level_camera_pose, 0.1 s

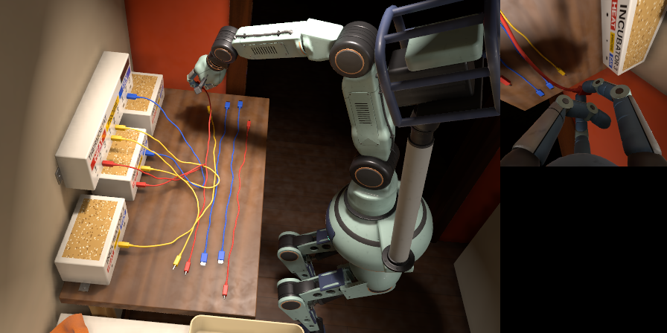R -86 958 1190, -32 87 38, -55 -50 67, 17, tips 0 28 102, 11 0 143, -11 1 143. Base. Camera 1129, 5 74 67, 100 -7 0
R478739547468587538445450567017t500500500i500500500m500500500 B500500500

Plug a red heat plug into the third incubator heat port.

R472737547462587532435450557021i476499485m524497485
